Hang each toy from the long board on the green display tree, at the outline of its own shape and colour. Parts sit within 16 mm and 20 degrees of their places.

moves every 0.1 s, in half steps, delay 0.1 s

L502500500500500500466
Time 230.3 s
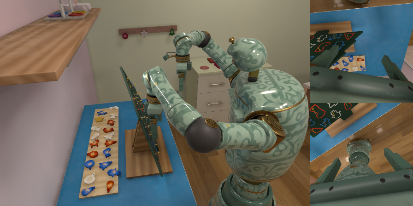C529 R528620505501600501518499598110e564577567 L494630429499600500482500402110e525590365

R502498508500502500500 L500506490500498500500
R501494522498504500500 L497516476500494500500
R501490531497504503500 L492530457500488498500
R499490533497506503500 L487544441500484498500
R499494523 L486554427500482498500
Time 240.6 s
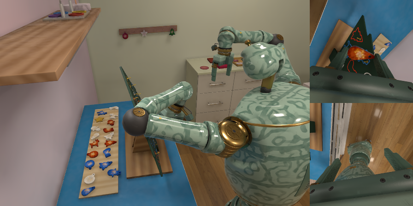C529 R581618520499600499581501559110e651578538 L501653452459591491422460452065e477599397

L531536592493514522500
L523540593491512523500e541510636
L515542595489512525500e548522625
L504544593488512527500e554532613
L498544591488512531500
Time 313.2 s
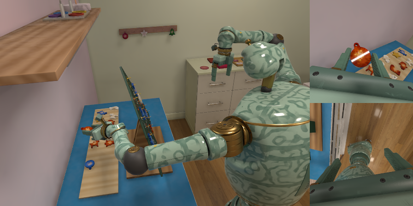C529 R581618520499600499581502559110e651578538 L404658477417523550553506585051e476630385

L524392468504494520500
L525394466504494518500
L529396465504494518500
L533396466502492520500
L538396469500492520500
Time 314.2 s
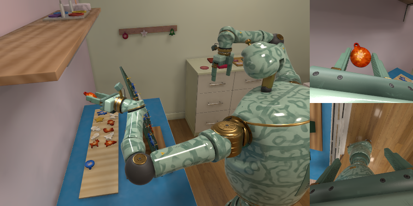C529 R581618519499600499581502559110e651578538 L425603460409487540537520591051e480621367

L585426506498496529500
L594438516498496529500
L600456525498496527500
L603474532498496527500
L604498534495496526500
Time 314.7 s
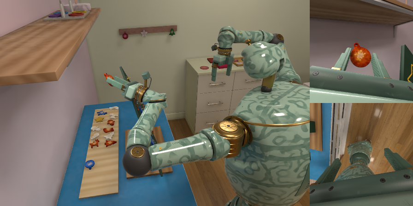C529 R581618520499600499581501559110e651578538 L450586463414465537527530592051e478618373

L600520535495494524500
L592544535496494519500e486532585
L581566533495492513500
L568582530492490510500
L557590524491488506500
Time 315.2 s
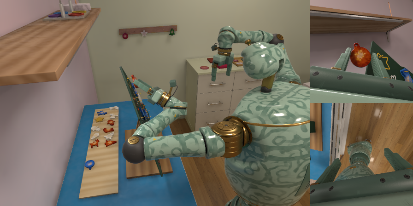C529 R581618520499600499581502559110e651578538 L474596472419451534515538591051e475626394

L541594520490486502500
L528590514489484498500e527592539
L512572508489486496500e527580519
L500552502491488498500e522556505
L498528500496494499500
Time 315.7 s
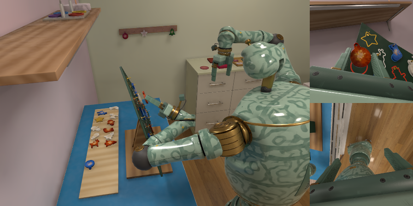C529 R581618520499600499581502559110e651578538 L482618476416454527504546589051e480648407

hold
hold
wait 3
L500498498
L498498498
hold
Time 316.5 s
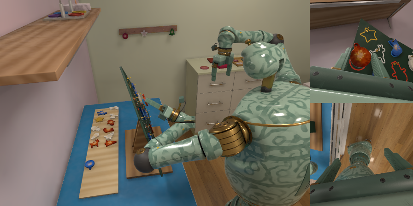C529 R581618520499600499581502559110e651578538 L482620476415454526502547588051e481651406

hold
hold
L489502496
L476506495
L472508494
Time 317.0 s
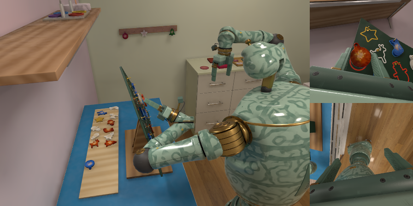C529 R581618520499600499581502559110e651578538 L480621475415454526502547588051e481650405

L476508495
L479506497
L479506497
L483504496
L491502498
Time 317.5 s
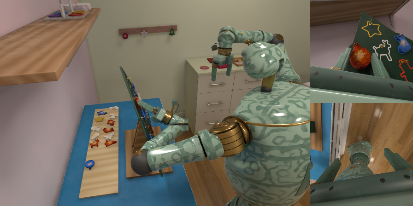C529 R581618520499600499581502559110e651578538 L473623474415454526502547588051e479647400

L498500498
hold
hold
L500500500500500500510
L500500500500500500507
hold
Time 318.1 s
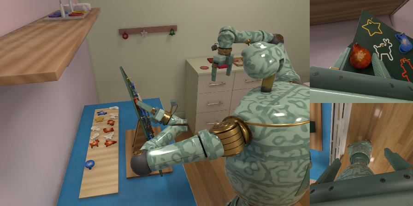C529 R581618520499600499581502559110e651578538 L472623474415454526502547588061e479647399

hold
L510496500
L527490502
L540474503503498495500
L548452502506498489500
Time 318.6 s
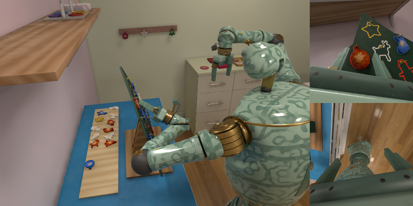C529 R581618519499600499581502559110e651578538 L476622475415455526502547588058e479648401

L534430495509500484505e518524551
L502418483512500479500e510508537
L474416475511500477500
L458414468509500477500
L444426461509502475500
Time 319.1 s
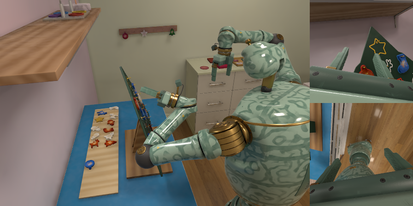C529 R581618519499600499581502559110e651578538 L477602471408469522510538592063e482651412

L432446454506502472500
L420476446503502469500
L416510445503504469500
L415538447501504469500e490492400
L420556452500502471500
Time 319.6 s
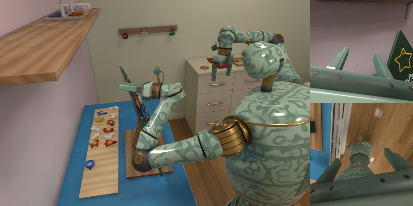C529 R581618520499600499581502559110e651578538 L457595458403495525522530593063e480647404

L423566458498502472500
L427576465498502472500
L432582472498502472500
L434588482497502470500
L439592491497502470500e513496458
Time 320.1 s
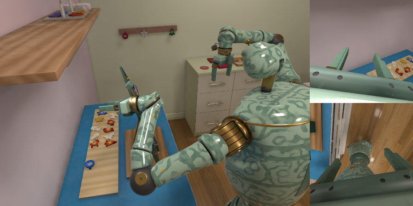C529 R581618519499600499581502559110e651578538 L437615449406521527532524592063e481643375

L443594502495502470500e508506482
L447596512496502472500e504518501
L451598519498502474500e503526516
L454598524498502474500e502532528
L459596528496502474500
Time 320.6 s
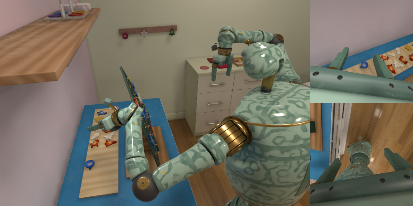C529 R581618520499600499581502559110e651578538 L421641452415545528539517591063e483646371

L461598529497502476500
L460598531497502478500
L459598529497502478500
L461596529500500480500
L463598529500500480500
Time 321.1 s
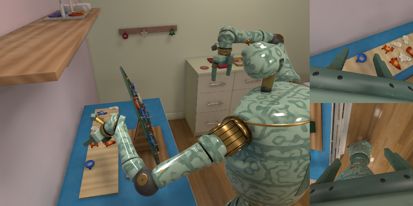C529 R581618520499600499581502559110e651578538 L409667459428564528543509590063e483653382

L465600528497502478500
L469594525497502478500
L472586523497502478500
L479574517496502480500
L487558513496502482500
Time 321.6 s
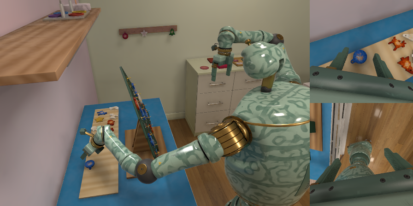C529 R581618520499600499581502559110e651578538 L400693466443578527545502589063e483656398

L494534510497500488500
L499514506499500496500
L502502502
hold
hold
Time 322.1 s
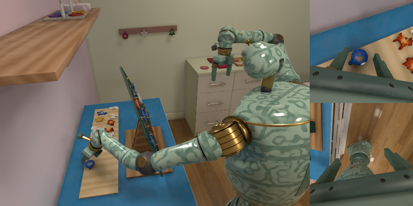C529 R581618520499600499581502559110e651578538 L399700467449582526545499589063e483655407

L502524502
L502546502500502500500
L500546502
L500532500
L502518500
